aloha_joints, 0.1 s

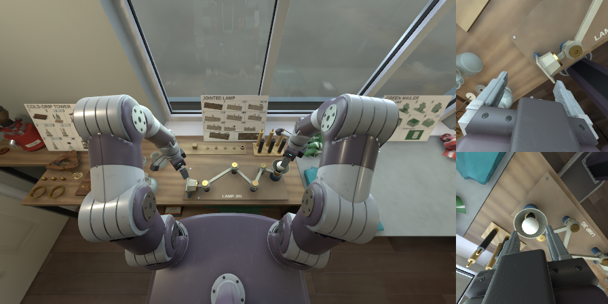R joints 15 11 31 101 0 36 111, 405 -281 208, 1 0 -100, -80 60 -1, 53. L joints 8 11 33 109 0 27 -58, 378 230 176, 0 0 -100, -77 -64 0, 94. Torso joints 787. Base. Head 0 54. Camera 14 0 823, 58 0 -81, 0 -100 0
[0.133, 0.193, 0.575, 1.906, 0.008, 0.463, -1.021, 1.00, 0.263, 0.199, 0.548, 1.755, 0.005, 0.628, 1.946, 0.57, 0.787, 0.000, 0.000, 0.000, -0.001, 0.948]

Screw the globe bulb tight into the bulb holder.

[0.155, 0.187, 0.594, 1.928, -0.003, 0.435, -1.033, 1.00, 0.306, 0.136, 0.543, 1.808, 0.002, 0.655, 1.721, 0.57, 0.787, 0.000, 0.000, 0.000, -0.001, 0.947]
